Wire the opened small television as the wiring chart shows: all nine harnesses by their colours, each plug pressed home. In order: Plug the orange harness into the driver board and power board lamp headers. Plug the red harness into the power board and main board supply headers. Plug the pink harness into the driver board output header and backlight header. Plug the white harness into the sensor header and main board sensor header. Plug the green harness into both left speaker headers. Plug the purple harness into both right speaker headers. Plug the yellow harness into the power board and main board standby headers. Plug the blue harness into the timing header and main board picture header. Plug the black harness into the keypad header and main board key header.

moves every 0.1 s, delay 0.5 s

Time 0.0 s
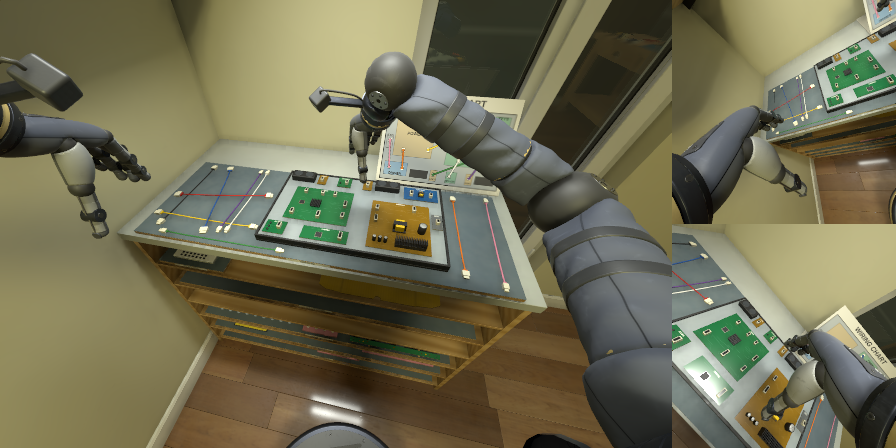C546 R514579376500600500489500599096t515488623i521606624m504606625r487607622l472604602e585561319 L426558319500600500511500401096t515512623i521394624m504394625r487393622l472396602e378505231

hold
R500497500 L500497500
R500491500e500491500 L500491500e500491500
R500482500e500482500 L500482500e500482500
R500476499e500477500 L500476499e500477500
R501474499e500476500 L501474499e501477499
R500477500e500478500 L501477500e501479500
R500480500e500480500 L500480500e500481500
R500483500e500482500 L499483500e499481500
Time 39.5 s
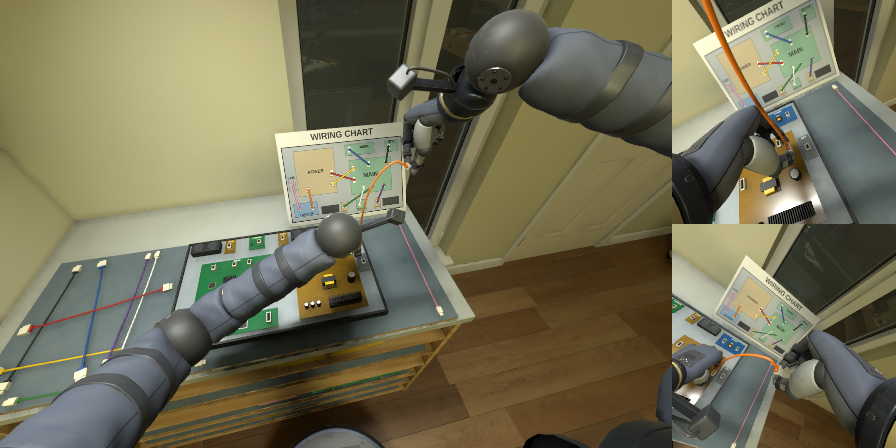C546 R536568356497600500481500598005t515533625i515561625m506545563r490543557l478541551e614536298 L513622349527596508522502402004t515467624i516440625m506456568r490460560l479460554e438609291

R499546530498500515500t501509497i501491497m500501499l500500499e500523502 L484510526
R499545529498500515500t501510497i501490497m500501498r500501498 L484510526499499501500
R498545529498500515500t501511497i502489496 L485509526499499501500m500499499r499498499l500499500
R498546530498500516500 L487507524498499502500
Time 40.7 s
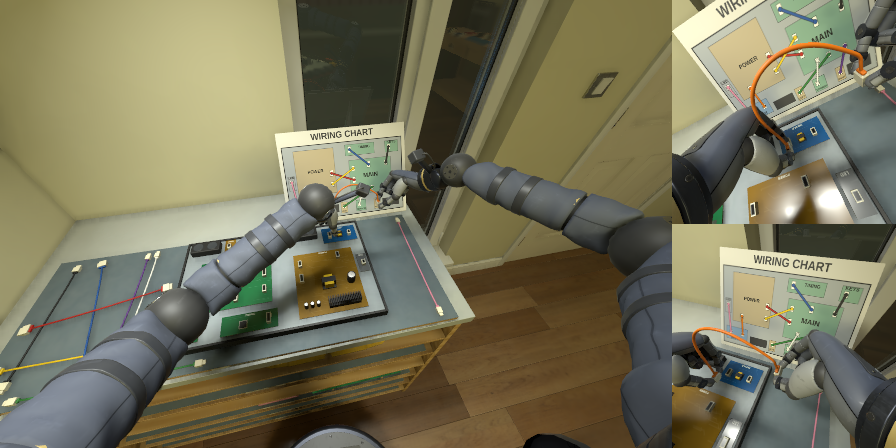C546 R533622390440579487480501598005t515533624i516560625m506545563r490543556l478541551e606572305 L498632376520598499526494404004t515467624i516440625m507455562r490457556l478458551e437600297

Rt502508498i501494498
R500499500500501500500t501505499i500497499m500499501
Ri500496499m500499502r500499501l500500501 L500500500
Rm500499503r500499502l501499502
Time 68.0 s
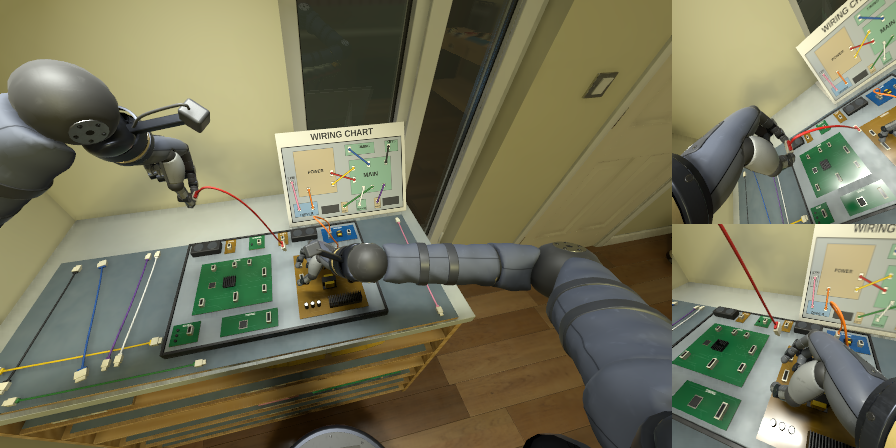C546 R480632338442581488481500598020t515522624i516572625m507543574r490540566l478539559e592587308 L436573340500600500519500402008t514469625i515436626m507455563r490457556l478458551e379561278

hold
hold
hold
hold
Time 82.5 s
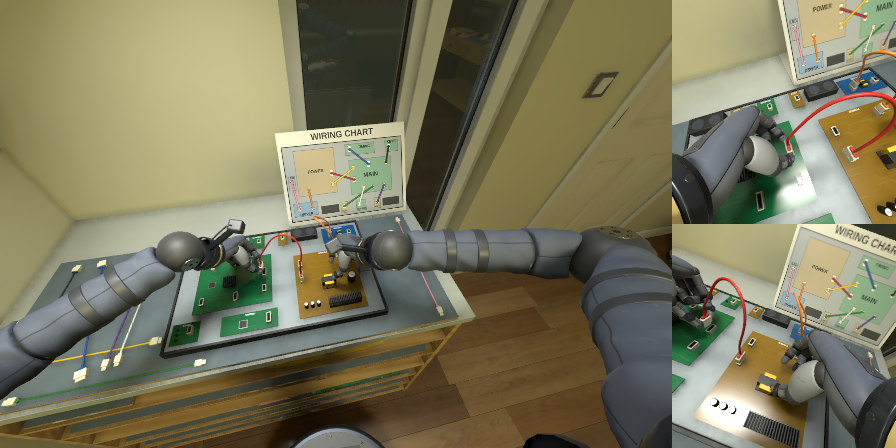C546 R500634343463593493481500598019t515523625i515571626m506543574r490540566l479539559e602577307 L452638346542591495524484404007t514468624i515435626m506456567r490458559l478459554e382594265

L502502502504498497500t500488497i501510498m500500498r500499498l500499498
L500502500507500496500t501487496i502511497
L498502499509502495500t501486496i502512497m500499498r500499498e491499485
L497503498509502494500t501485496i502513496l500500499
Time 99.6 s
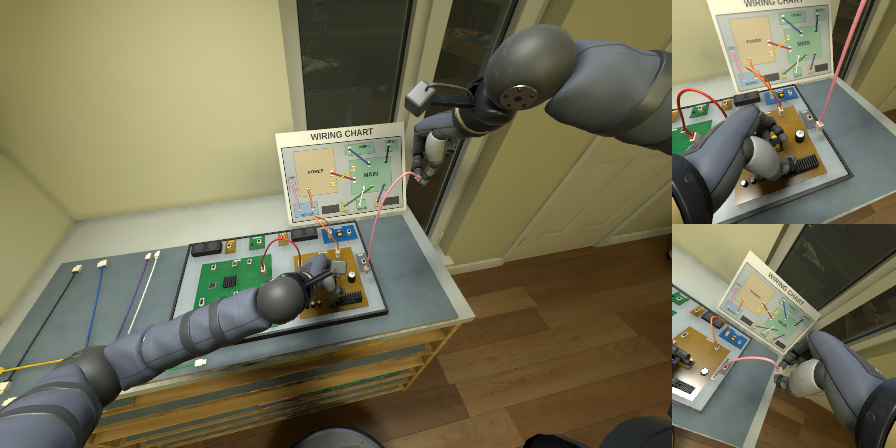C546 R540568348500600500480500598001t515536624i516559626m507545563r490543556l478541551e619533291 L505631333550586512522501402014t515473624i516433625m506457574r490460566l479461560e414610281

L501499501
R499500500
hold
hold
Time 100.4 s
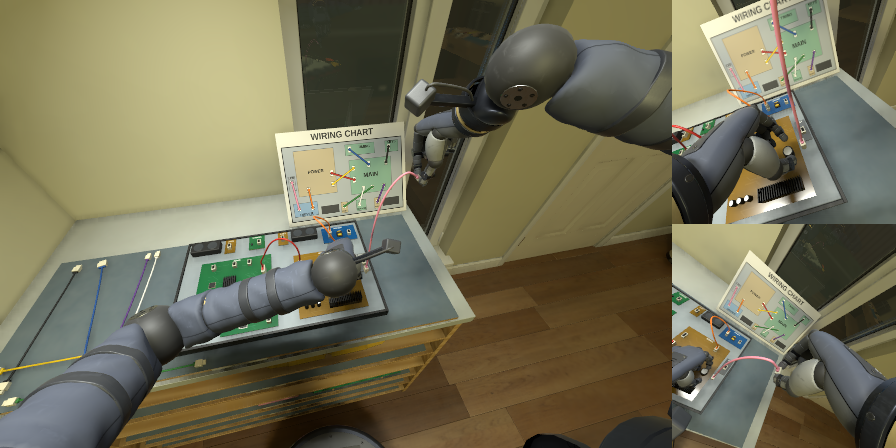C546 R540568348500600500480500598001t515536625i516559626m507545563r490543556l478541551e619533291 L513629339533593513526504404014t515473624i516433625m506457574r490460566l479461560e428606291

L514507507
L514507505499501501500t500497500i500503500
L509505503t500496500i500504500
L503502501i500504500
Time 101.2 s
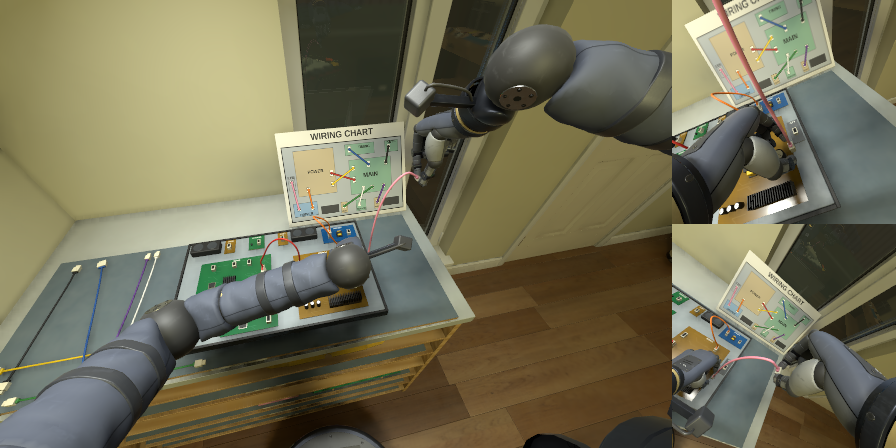C546 R540568348500600500480500598001t515536625i516559626m507545563r490543556l478541551e618533291 L519632342529595509524501403012t515472624i516434625m506457574r490460566l479461560e434606293

Lt499497500i500505500
Lt500499500i500502499
Lt501495498i501506497m500500498r500500499l500500499
Lt502490497i502509496m500500497r500500497l500500497
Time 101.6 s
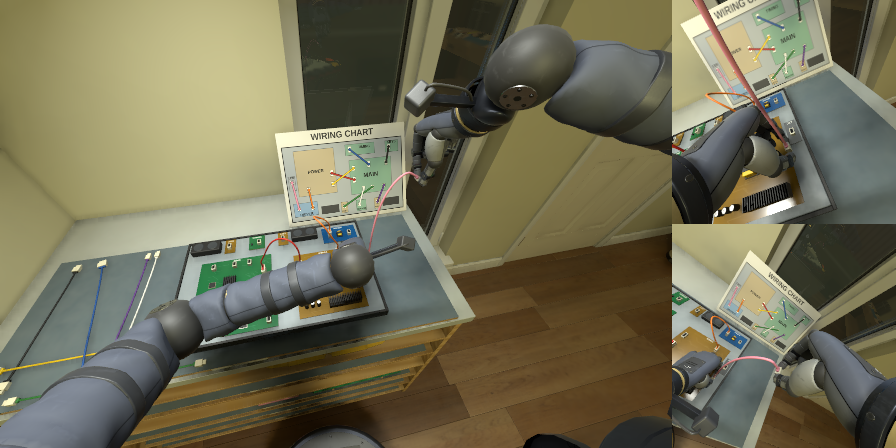C546 R540568348500600500480500598001t515536625i516559626m507545563r490543556l478541551e619533291 L519632342529595509524501403005t515468624i516439625m506457574r490460566l479461560e435606293

Lt502489497i502510497m500500497l501500497
Li501509497m500500497r500500497
Lt501490497m500500497r500500497l501499498
Rt501508498i501493498m500500501 L500498500m500500497l500500498
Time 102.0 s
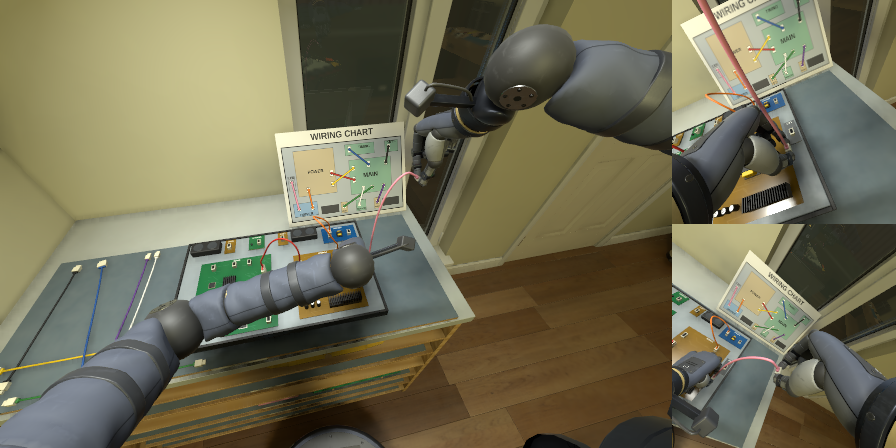C546 R540568348500600500480500598001t515536625i516559626m507545563r490543556l478541551e619533291 L519632342529595509524502403003t515467624i516442626m506457574r490460566l479461559e435606293

Rr499500501l500500501 L500496500m500500497r500500497l500500498
Rt501507498m500500502 L500494499m500500497l500500498
Ri501493498r500499502l500500502 L500493499m500500497r500499497l500499498
L500493500
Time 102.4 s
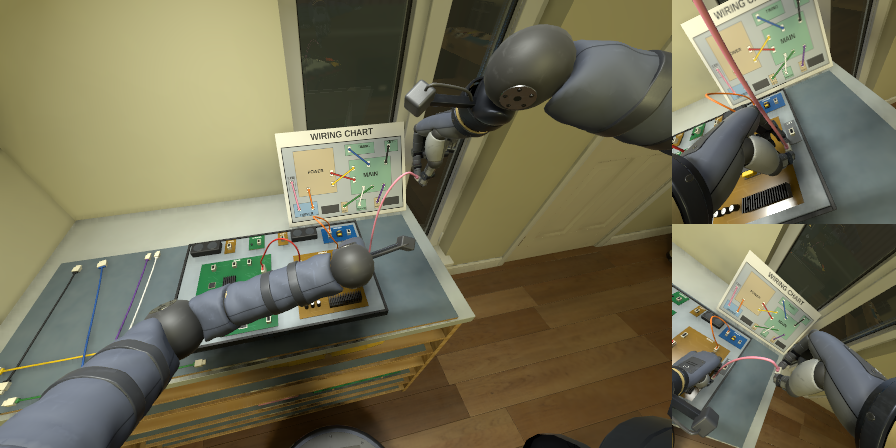C546 R540568348500600500480500598001t515536625i516559626m507545563r490543556l478541551e619533291 L519632342529595509524502403001t515466624i516443625m506456570r490460562l479461556e435606293

Ri501494498m500500501l501499501 L500495500m500500497l500499498
Rt500506498r500500501 Lr499499498
L499499500
Rm500500501 Lm500499499r500499499l500499499
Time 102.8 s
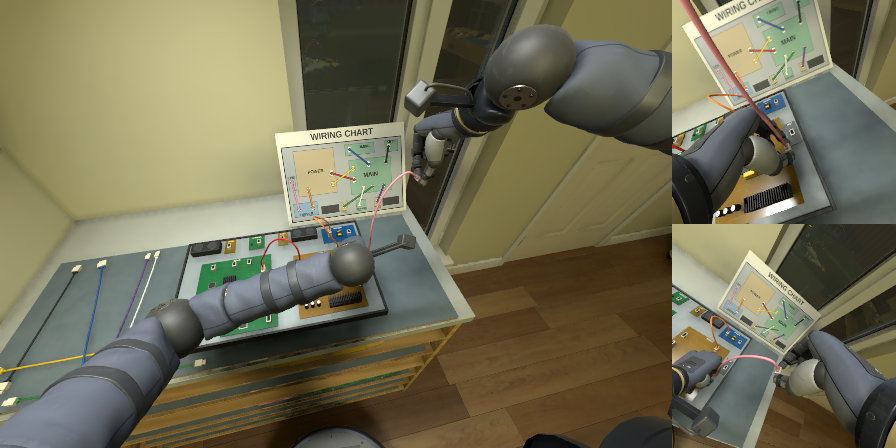C546 R540568348500600500480500598001t515536625i516560626m507545564r490543557l478541552e619533291 L519630342530595509524502403001t515466624i516443625m506456567r490460559l479460553e435605293

Rl500500501
Lr500498499 B500500499
Rt501506498 B500500489
B500500471
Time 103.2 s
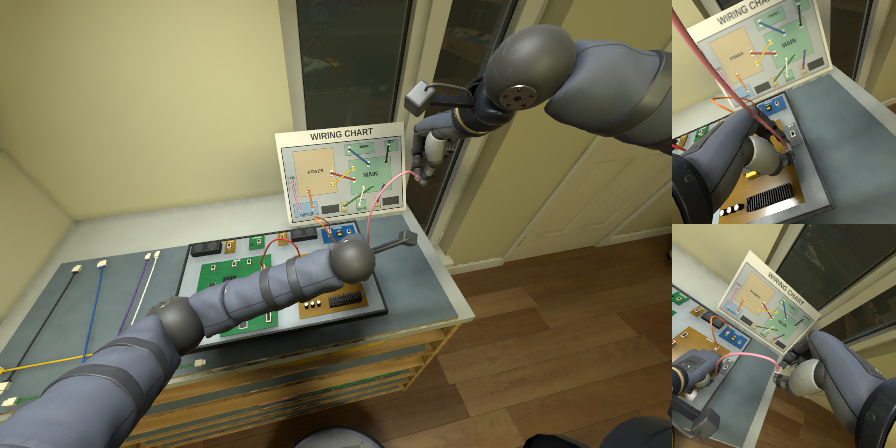C546 R540568348500600500480500598001t515536625i516560626m507545565r490542559l479541553e619533291 L519629342529595509524502403001t515466624i516443625m507456564r490459557l478459551e435605294

R502500499 L502500499 B500500455
B500500448
L503500499 B500500452
B500500467
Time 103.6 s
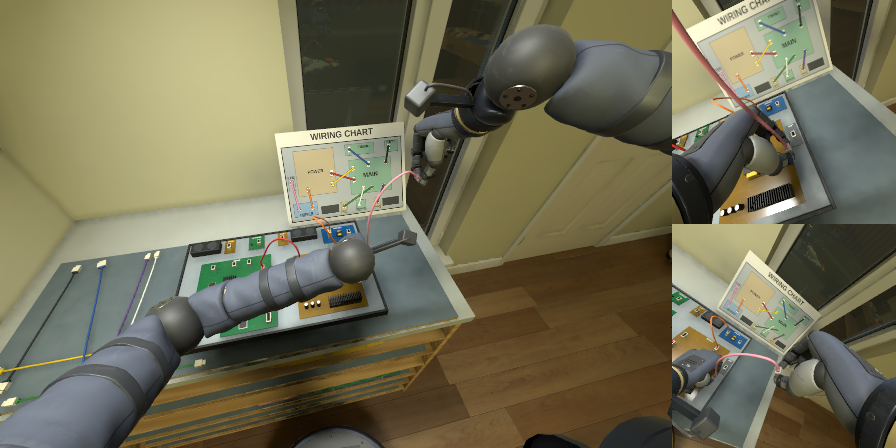C546 R540568348500600500480500598001t515536624i516560626m507545566r490542559l478541554e618532292 L519629342530595509524501403002t515466624i516443625m507455563r490457555l478458551e435605293

B500500486
R495499501 L495500501
L496500501
hold
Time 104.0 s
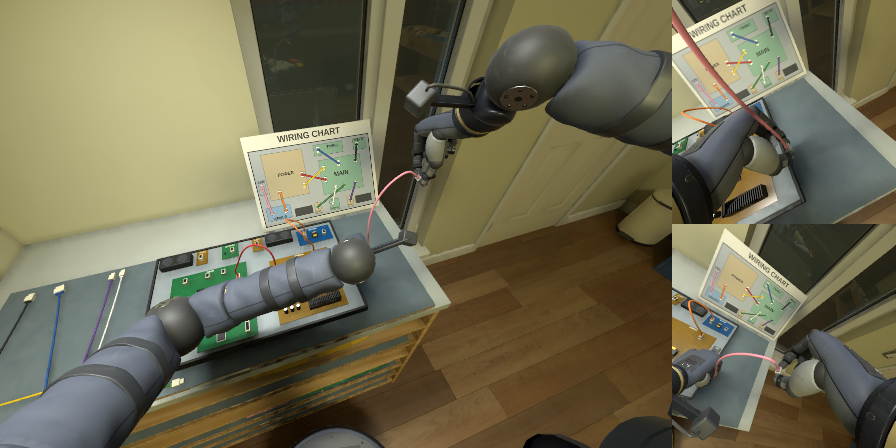C546 R540568348500600500480500598001t515536624i516560626m507545566r490542559l478541554e618533291 L519629342529595509524502403002t515466624i516443625m507455563r490457555l478458551e435605294

hold
hold
hold
hold
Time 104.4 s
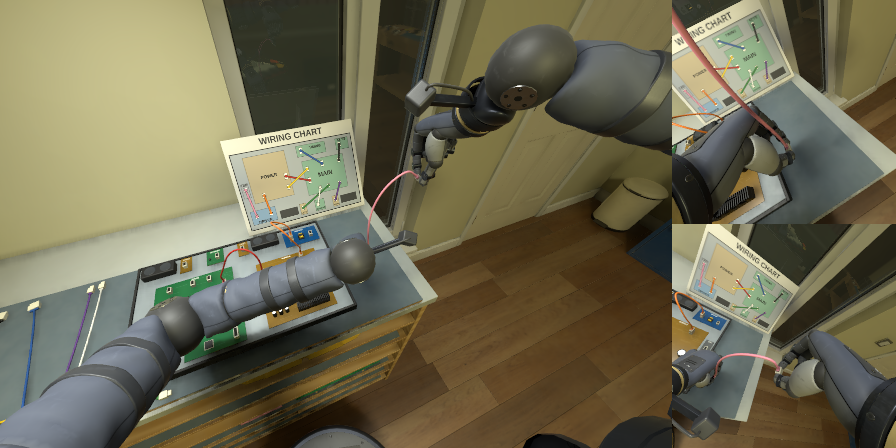C546 R540568348500600500480500598001t515536624i516560626m507545566r490542559l478541554e619533291 L519629342530595509524501403002t515466624i516443625m507455563r490457555l478458551e436605293

R499500500
hold
R500501500 L500500500
R499506502500500502500 L498499502
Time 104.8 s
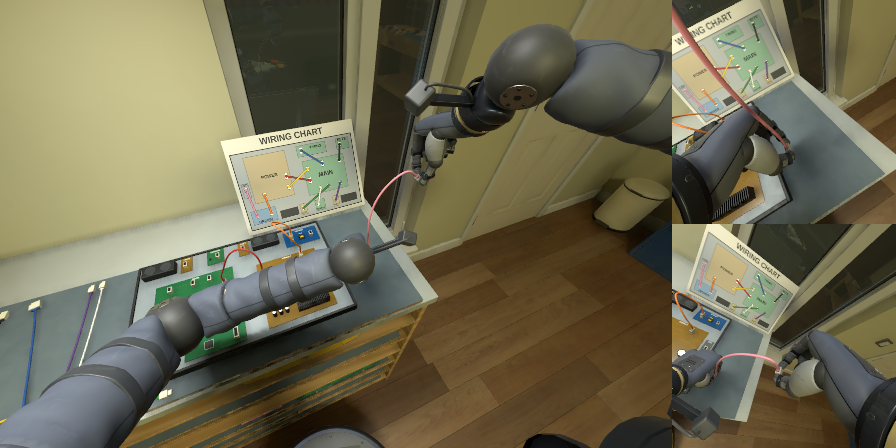C546 R540568348500600500480500598001t515536624i516560626m507545566r490542559l478541554e618533291 L519629342529595509524502403002t515466624i516443625m507455563r490457555l478458551e435605294

R496513504499499504500 L494498507499499500500
R493524508498498507500 L488496516498499501500
R490535513497497510500 L481494524497498502500
R488544516496497513500 L475491532496498502500
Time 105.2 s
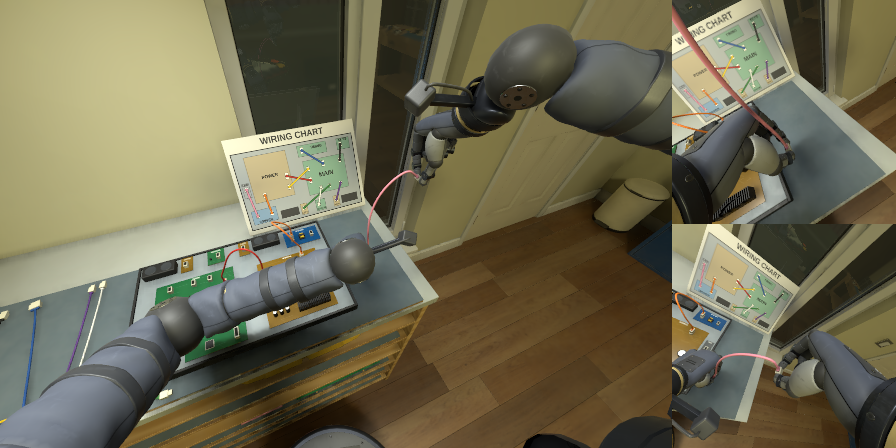C546 R540568348500600500480500598001t515536624i516560626m507545566r490542559l478541554e619533292 L519629342529595509524502403002t515466624i516443625m507455563r490457555l478458551e435605294

R487549517496497514500e500523505 L471489536496497502500
R486551518496496515500t501508498i501492498l500500499e498523506 L471488533495496503500t502490497
R485551518496496516500t501509498i501491498m500500499r500500499e497525507 L473490526494496503500
R485551518496496516500t502510497i502490497m500500498r500500498l500501498 L474498523495496503500
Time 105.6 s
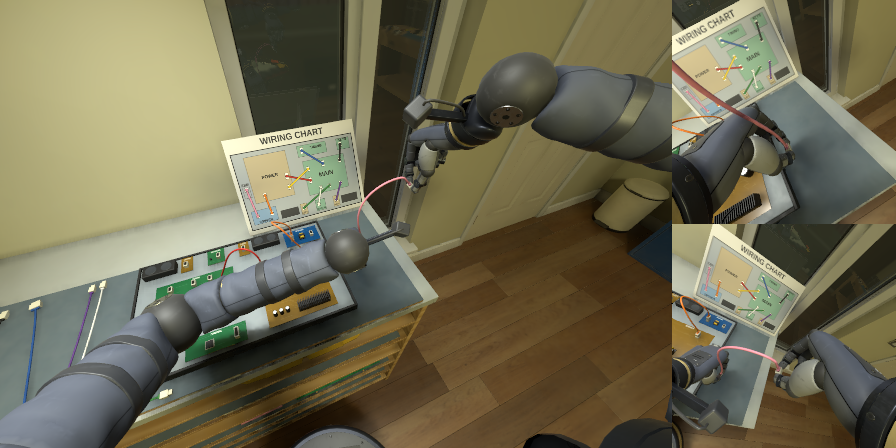C546 R537578351490599497477501597001t515536624i516560626m507545566r490542559l478541554e620538293 L514627348528596507526499403002t515466624i516443625m507455563r490457555l478458551e433602295

R486551518496496515500t502511496i502489496m500500498r500501498 L474507525495497503500
R486552518496497515500t502512496i502488496m500500498r500501498 L471518529495497503500
R485551518496497515500l500500499 L468523532496497502500e496494503
R487546517497497514500 L470524530497497502500e497494503
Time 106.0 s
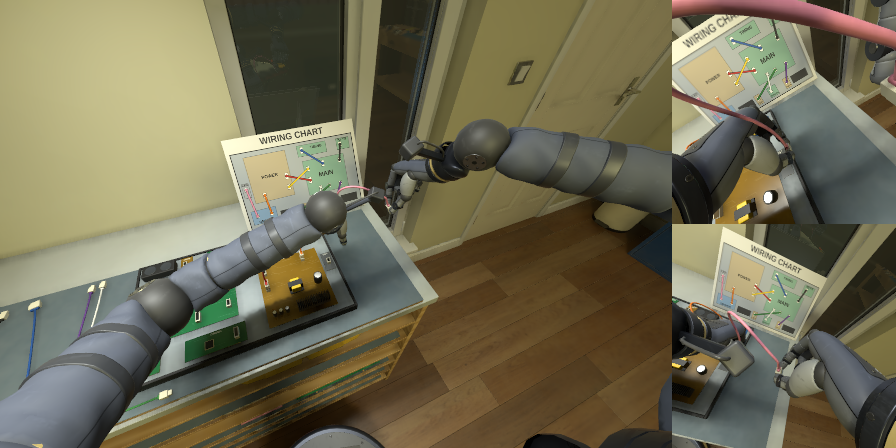C546 R529602359467594488471502596001t515536624i515560626m507545565r490542558l478541553e619549295 L501623363524597500532492406002t516466624i516443625m507455563r490457555l478458551e430596299

R489539514498498512500 L474520526498498502500
R492527509498499508500 L483513517499499501500t500490497i502511497
R496516505499499505500 L491507510
R498506502t501510497i501490497 L496503504
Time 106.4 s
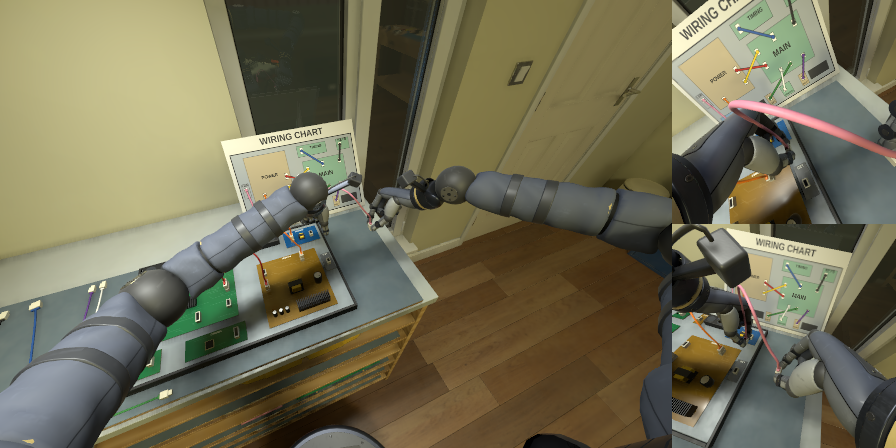C546 R522624367449583479465502594000t515537624i516560626m507545563r490543556l478541551e614562300 L487631376520598494536486408002t516466624i516443625m507455563r490457555l478458551e429593300

R499502500500500501500t501506498i501493498
Rt501505498i501494498m500500501r500499501l501500501
Rt501505499m499500502r500499502l501500502
Rm499500503l501499502
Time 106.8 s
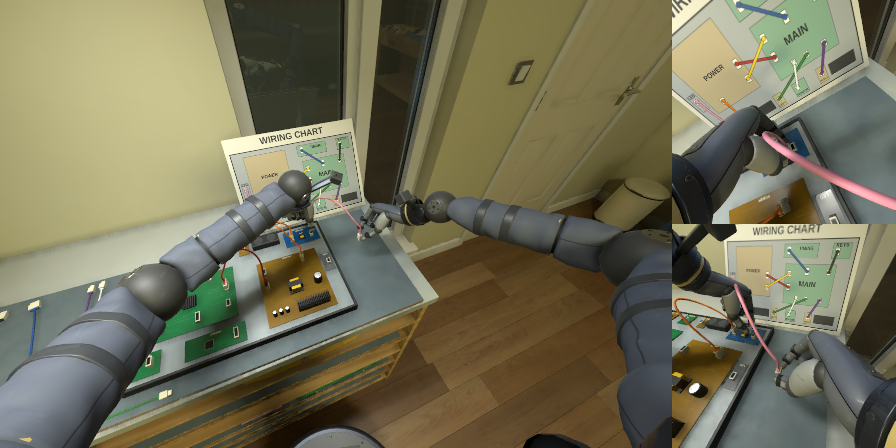C546 R520634370440577476463500593000t515537624i516560626m507545563r490543556l478541551e609575302 L481636382519598492538485409002t515466624i516443626m507455563r490457555l478458551e429591301

Rr500500502
hold
L500502499501498500500t502488496i502512495
L501506499502496500500
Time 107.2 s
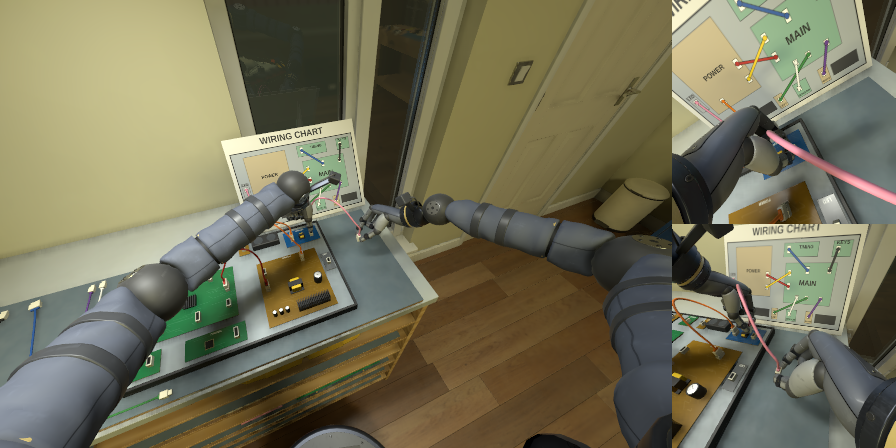C546 R519634370440576476463500593001t515535624i516560625m506544565r490542558l478541552e608576302 L481636383519598492538486409002t515466624i516443626m507455563r490457555l478458551e429591301

L502507500502497500500
L502504501
L501502502500499500500
L501501502500498500500
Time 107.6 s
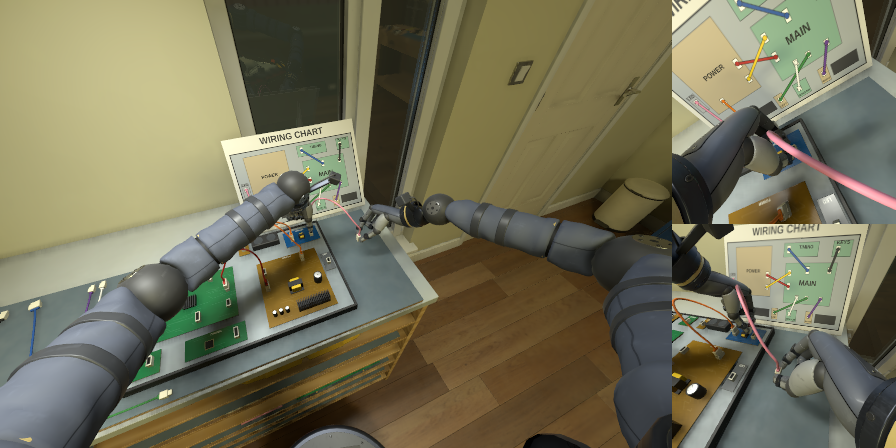C546 R519634370440576476463500593001t516536625i516560625m506545566r490542559l479540553e608576302 L481636383519598493539486409002t515466624i517443626m507455563r490457555l478458551e429592301

L502500502502498499500
L502500502504497499500
L500500501506499498500
L500500499508502496500
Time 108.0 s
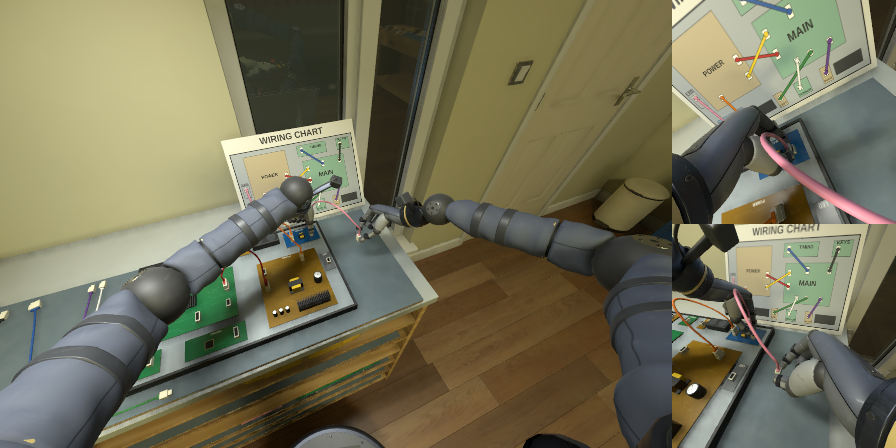C546 R519634370440576476463500593001t516536625i516560625m506545566r490542559l479540553e608576302 L481638383519598495542488410002t515466624i517443625m507455563r490457555l478458551e430593301

L498501497510504495500
Rt500507498i500495499l500500501 L496501496510504495500
L496501495509500496500
L497501494507496496500
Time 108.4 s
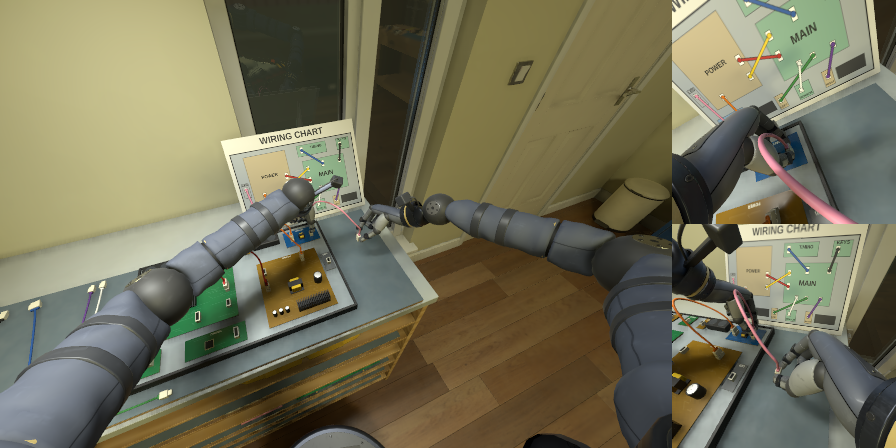C546 R519634370440576476463500593001t516536625i516560625m506545566r490542559l479540553e608576302 L482639384521598502544493410002t515466624i517443625m507455563r490457555l478458551e430594300

L498501495504499497500
L498501497501504499500
L500501500498503501500
L502501503494499502500
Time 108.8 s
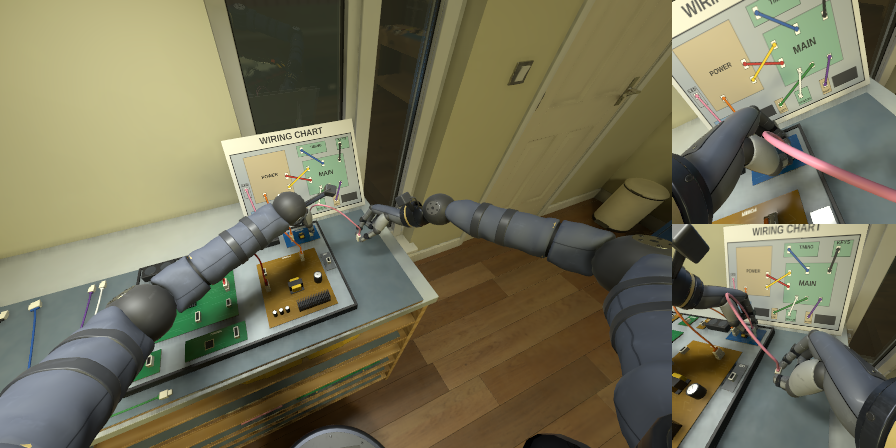C546 R519634371440576476463500593001t515536625i515560626m506545566r490542559l478540554e609576302 L481639383527595514541502409002t515466624i517443625m507455563r490457555l478458551e423599294

L503501503494498502500
hold
hold
hold
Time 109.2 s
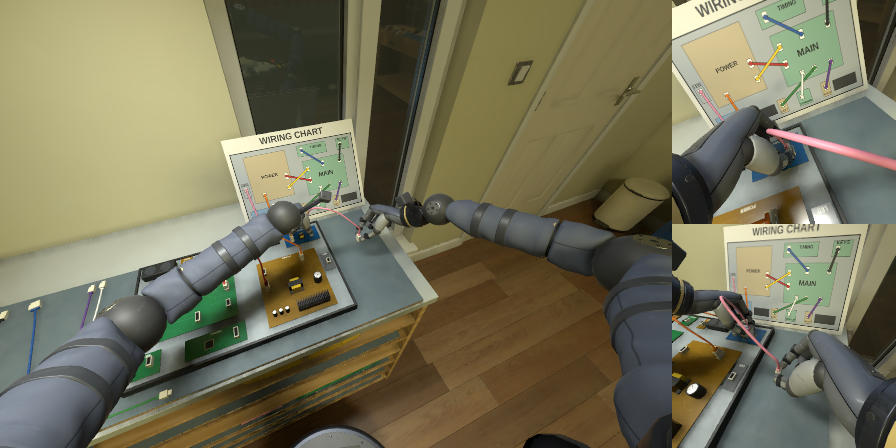C546 R519634371440576476463500593001t515536624i515560626m506545566r490542559l478540554e608576302 L481639382529594516539503408002t515466624i517443625m507455563r490457555l478458550e420601293

hold
hold
L500501500500499500500
L500502500501497501500t502481493i503519492r500500501l500500501
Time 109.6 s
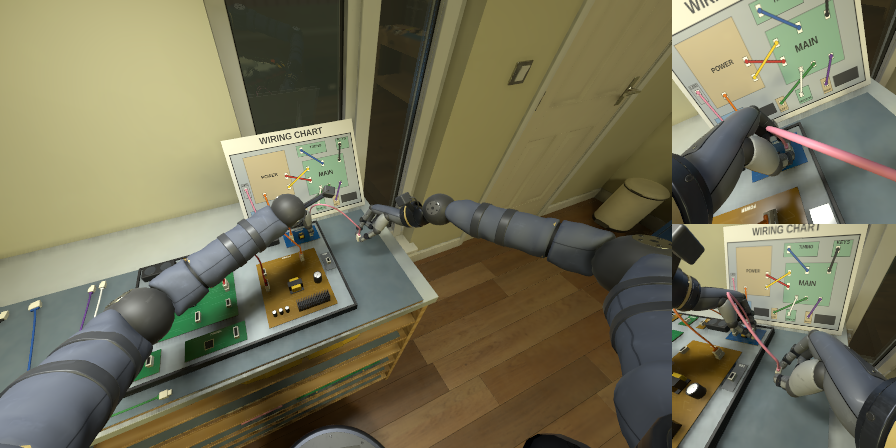C546 R519634370440576476463500593001t515536624i515560626m506545566r490542559l478540554e608576302 L481639383527595511541499409002t515466624i517443625m507455563r490457555l478458550e423599295

L499503500502496501500t503474490i504526488
L499504501497502499500t503474489i503526487
L499505502493508497500e497492504
Rt500505498i501493498 L499506501496504499500t505474489i504527487r500500499
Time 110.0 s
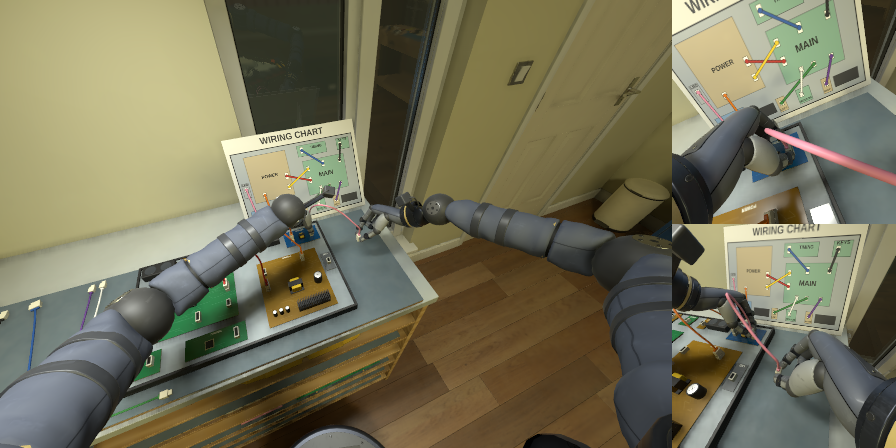C546 R519634371440576476463500593001t515536624i515560626m506545566r490542559l478540554e608576302 L481639383527595512542499409002t515466624i517443625m507455563r490457555l478458550e423599295

L498506499501498501500i505526487
L499506499502497501500
hold
hold
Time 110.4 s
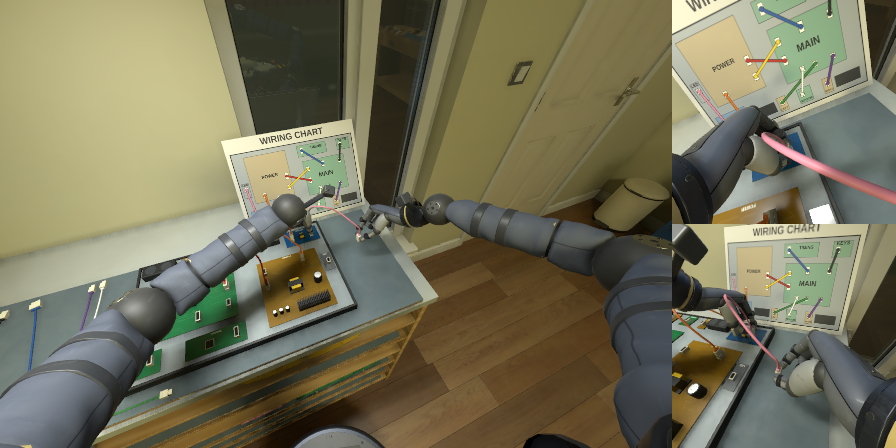C546 R519634371440576476463500593001t515536624i515560626m506545566r490542559l478540554e608576302 L481639383529595508539496408000t513465623i516444625m507455563r490457556l478458551e423598296

hold
L500500500499500501500t503478492i503522490l501500499
L500494500497500502500t503482493i503519492
L501491501494500504500t503484494i502517493
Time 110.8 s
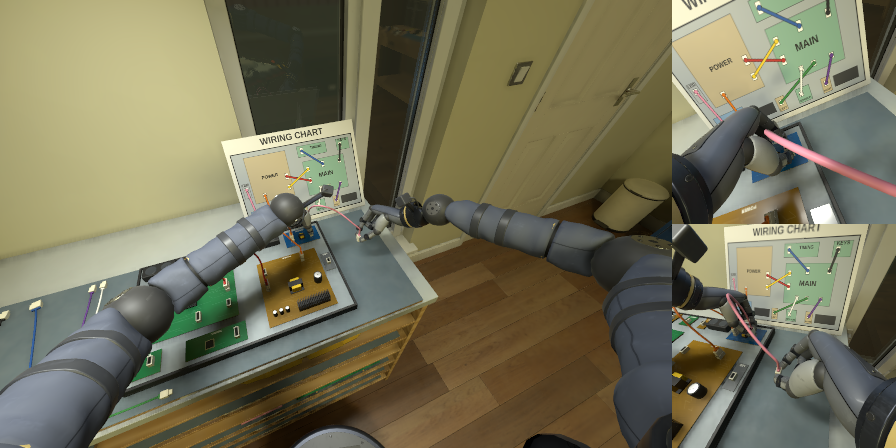C546 R519634371440576476463500593001t515536624i516560626m506545566r490542559l478540554e608576303 L481640383529595510541498409000t514465624i517444625m507455563r490457556l478458551e423599296

L502489501491500506500t504486496i498515494
R500499499 L502491500491500506500t505487496i497514494
L502494500493500505500t505487497i500514495
Lt504487496i502513495
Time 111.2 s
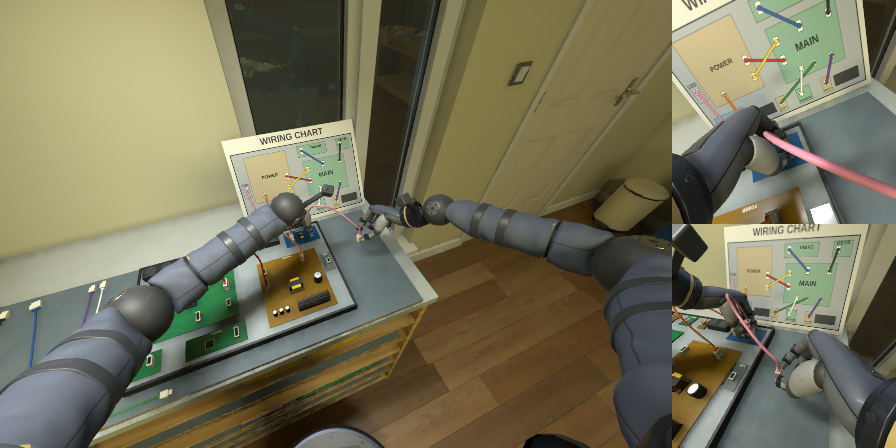C546 R519634370440576476463500593001t515536624i516560626m506545566r490542559l478540554e608576302 L481639383527596508541496409000t513465623i520444625m507455563r490457556l478458551e423598296

L500499500
Lt503488496i502512495
L499499500500500500500i502512496
hold
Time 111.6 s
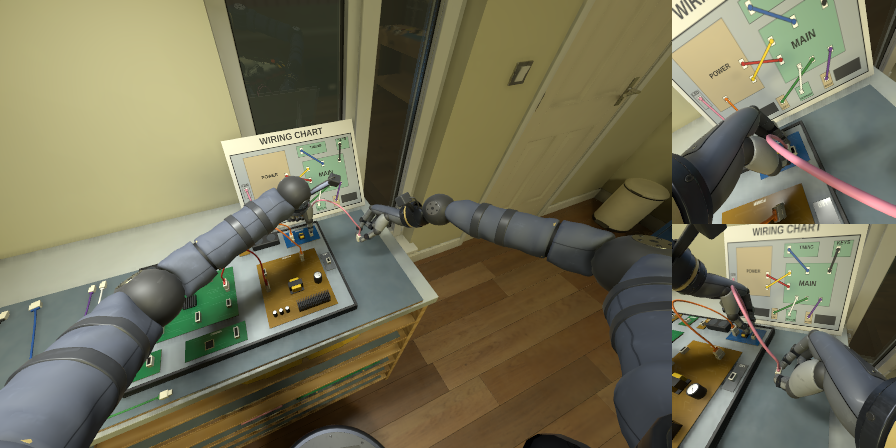C546 R519634370440576476463500593001t515536624i516560626m506545566r490542559l478540554e608576302 L482635383519598496542488410002t513466624i516444625m507455563r490457556l478458550e429592301

hold
hold
L501505500501498502500
L501510500502496503500
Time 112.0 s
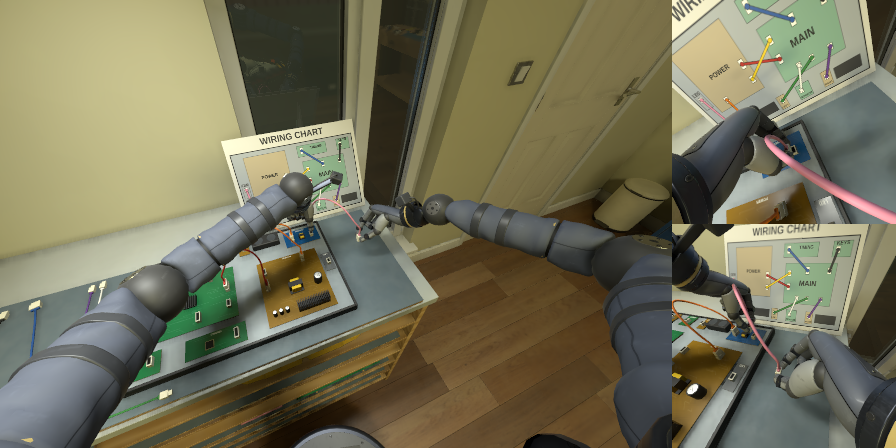C546 R519634370440576476463500593001t515536624i516560626m506545566r490542559l478540554e608576302 L481635383519598496542488410002t513466624i516443625m507455563r490457556l478458550e429592301

L502509500501496503500
L501504501
L501501502501499500500
L501501503501499500500
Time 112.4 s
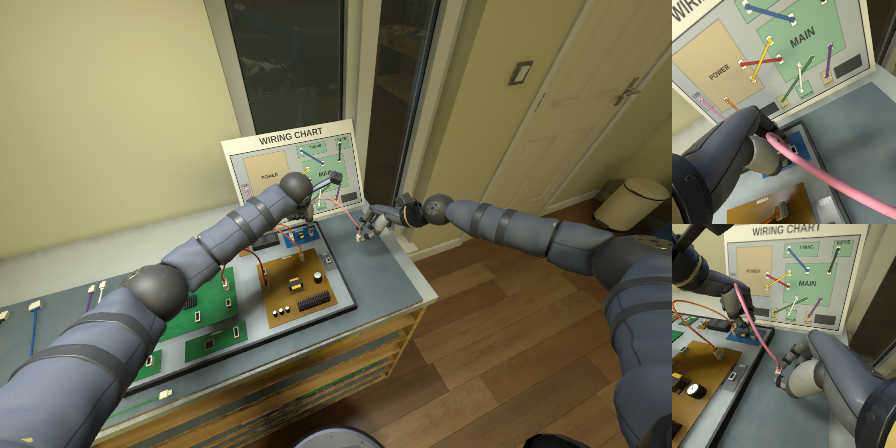C546 R519634370440576476463500593001t515536624i516560626m506545566r490542559l478540554e608576302 L482637383517598497544489411002t513466624i516443626m507455563r490457556l478458550e430592301

L501500502502498499500
L501499502505497498500t503487496i502513495
L500500500507499497500
L499501498508503497500
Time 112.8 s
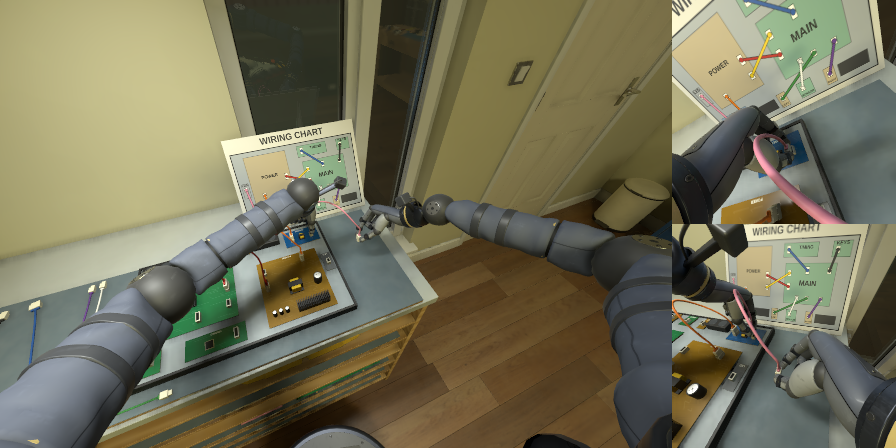C546 R519634370440576476463500593001t515536624i516560626m506545566r490542559l478540554e608576302 L482638383516599498547491412002t513466624i516443626m507455563r490457556l478458550e432593301

L497501496509504496500
L496501495510503495500
L497501495509499495500
L498501495507497496500e489507492
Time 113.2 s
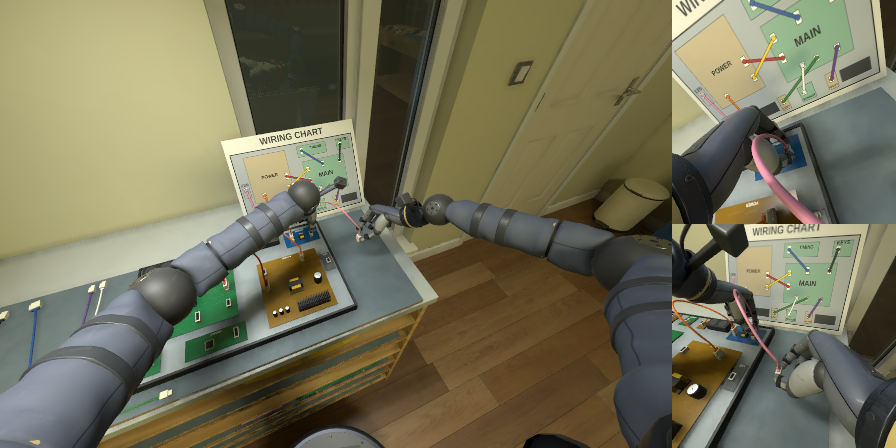C546 R519634370440576476463500593001t515536624i516560626m506545566r490542559l478540554e608576302 L482639384519598506548497412002t514466624i516444625m507455563r490457556l478458550e431594300

L498501496503500498500
L498501497500504500500
L500501501496502501500
L502501503494499502500
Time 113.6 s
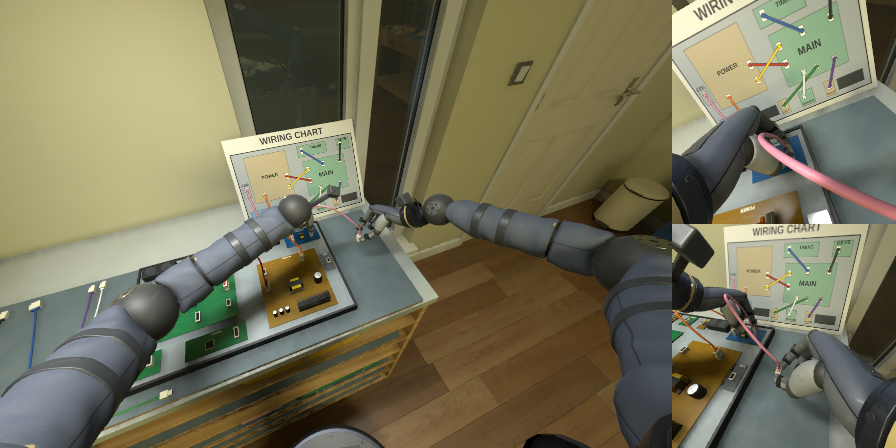C546 R519634370440576476463500593001t515536624i516560626m506545566r490542559l478540554e609576302 L482639383525595519547506412002t514466624i516444625m507455563r490457556l478458550e424599295

L503501503495498502500
hold
hold
Rt502506499
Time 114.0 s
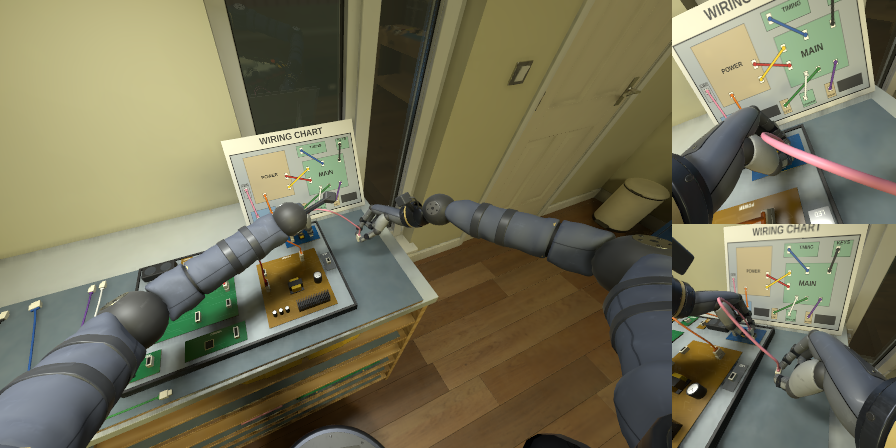C546 R519634370440576476463500593001t515536624i516560626m506545566r490542559l478540554e608576302 L481639382526595518545505411002t514466624i516444625m507455563r490457556l478458550e422599294

hold
hold
hold
hold
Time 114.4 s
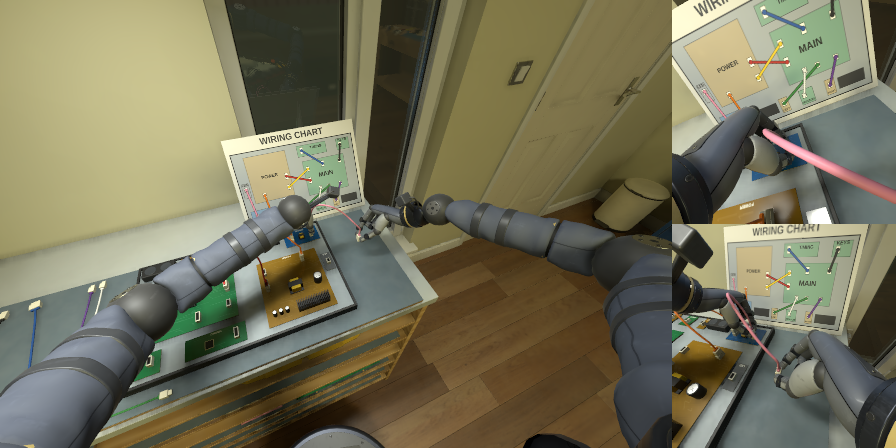C546 R519634370440576476463500593001t515536624i516560626m506545566r490542559l478540554e608576302 L481639383524596514546502411002t514466624i516444625m507455563r490457556l478458550e424598296

hold
L499502500498497499500t503484495i503516494l500500501
L498503500497496499500t504475490i504524489r499500501
Rt500506498 L499504500502502501500t504472488i504527486
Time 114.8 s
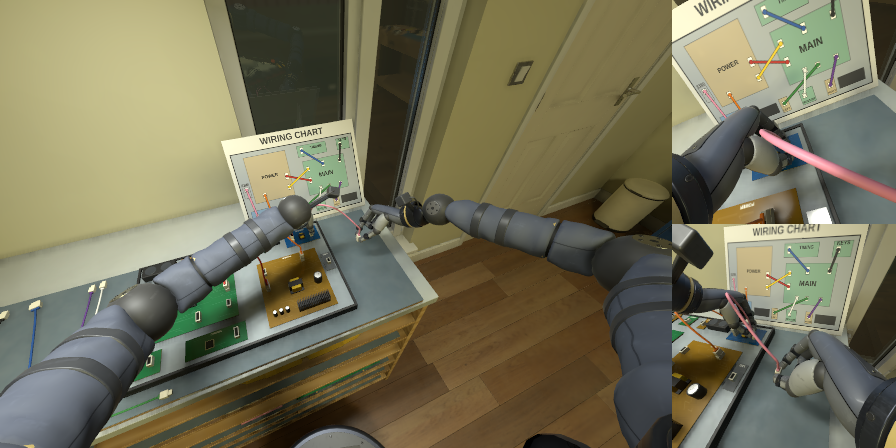C546 R519634370440576476463500593001t516536625i516560626m506545566r490542559l478540554e608576302 L482639383524596514546502411002t514466624i516444625m507455563r490457556l478458550e424598296

L500505499506508502500
L498505499503504501500r500500499
L498506500498498500500
L499506501497497500500
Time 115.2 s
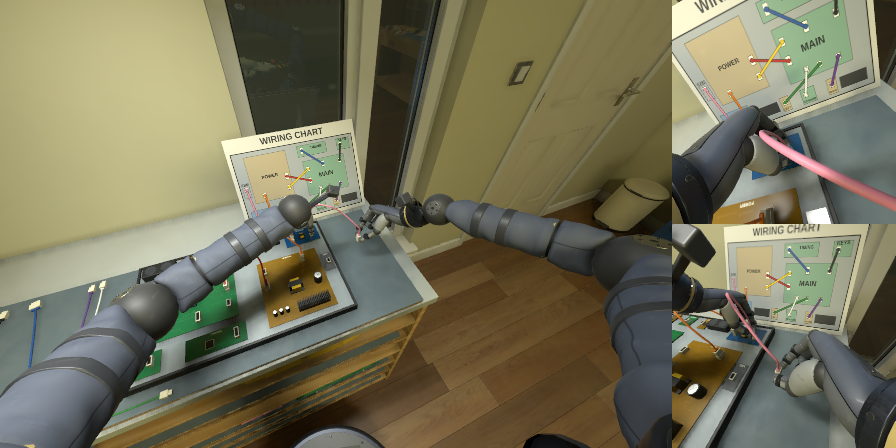C546 R519634370440576476463500593001t516536625i516560626m506545566r490542559l478540554e608576302 L481639383524596513548500413001t514465624i518444625m507455563r490457556l478458551e425598296

hold
hold
L499506500
L499506500499500500500t506468486i506531483
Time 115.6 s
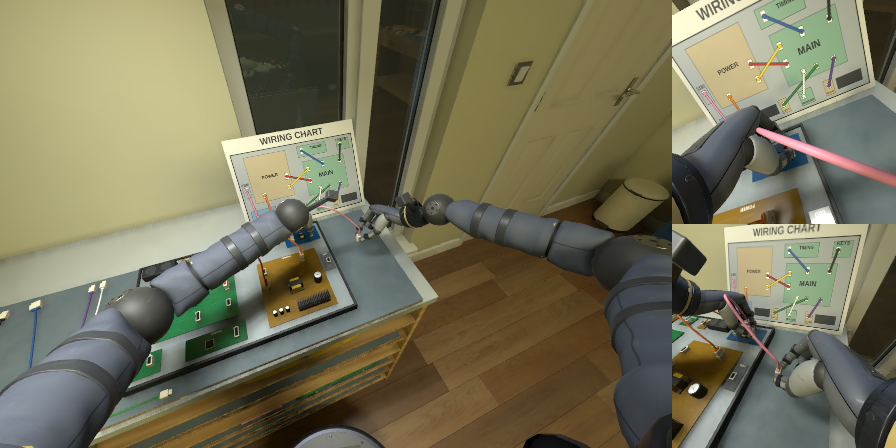C546 R519634371440576476463500593001t515536624i516560626m506545566r490542559l478540554e608576303 L481639383524596516545504411001t513465624i517444625m507455563r490457556l478458551e424599296

L499507500497500499500t506465483i506534480
L499509500t506464482i507535479
L500510499501500501500
L500510498505500503500
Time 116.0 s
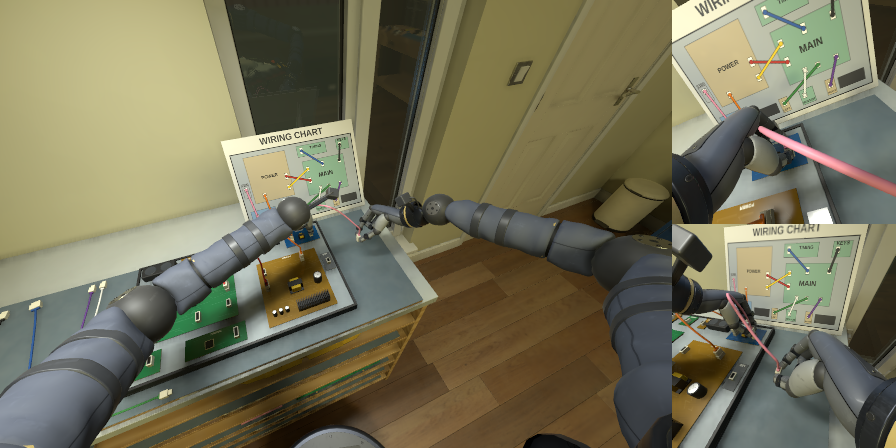C546 R519634371440576476463500593001t515536624i516560626m506545566r490542559l478540554e608576302 L481639383524596515546503411000t513465624i517444625m507455563r490457556l478458551e424599296

L499511498500499501500
L498511500494499499500
L499512500498500500500
L499512498504500503500
